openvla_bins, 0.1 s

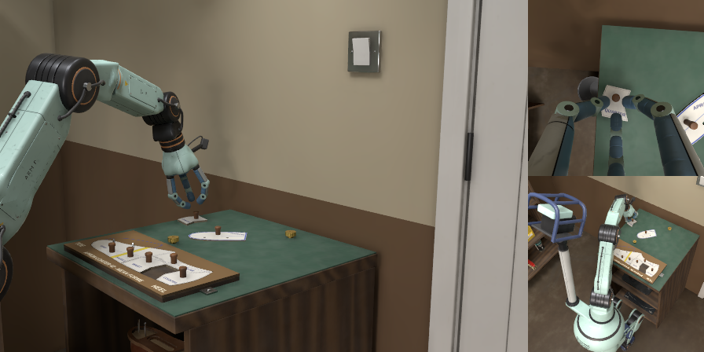R -181 60 1591, 25 87 42, 29 35 -89, 22, tips 0 -19 146, 16 10 146, -16 10 146. Base. Camera 414, 0 -98 -19

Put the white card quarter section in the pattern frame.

129 131 130 128 128 128 38 128 128 128 128 128 128 128 128 128 128 128 128
